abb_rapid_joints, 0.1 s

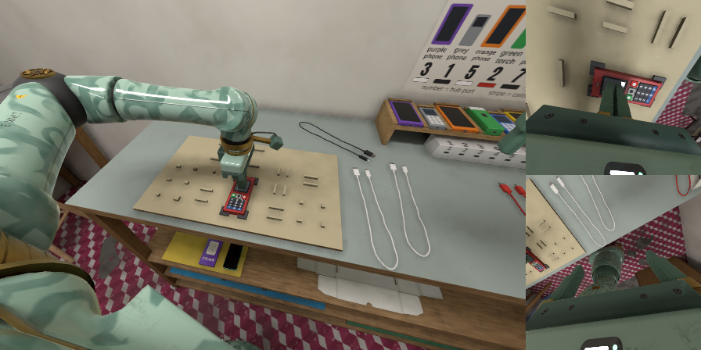R joints 143 38 -105 97 -98 121 -165, 471 -190 297, 0 0 -100, 0 -100 0, 110. L joints 102 56 -98 117 118 -100 18, 451 248 38, 0 -1 -100, -96 -28 0, 3. Torso joints 255. Base. Head 28 47. Camera 172 37 439, 60 32 -73, 47 -88 0
T_ROB_R: MoveAbsJ [142.8,38.0,-105.4,96.5,-98.3,120.8,-165.1], vmax, fine, tool0;
T_ROB_R: g_MoveTo 110.0;
T_ROB_L: MoveAbsJ [102.1,56.3,-98.0,117.2,118.0,-99.9,17.8], vmax, fine, tool0;
T_ROB_L: g_MoveTo 3.4;
Set_torso [254.8];
Set_base [0.0,0.0,0.0];
Set_head [28.0,46.9];

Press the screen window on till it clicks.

T_ROB_R: MoveAbsJ [142.7,37.9,-105.5,96.3,-98.3,120.8,-165.2], vmax, fine, tool0;
T_ROB_L: MoveAbsJ [101.2,56.1,-98.0,116.7,117.0,-99.3,17.3], vmax, fine, tool0;
T_ROB_L: g_MoveTo 6.7;
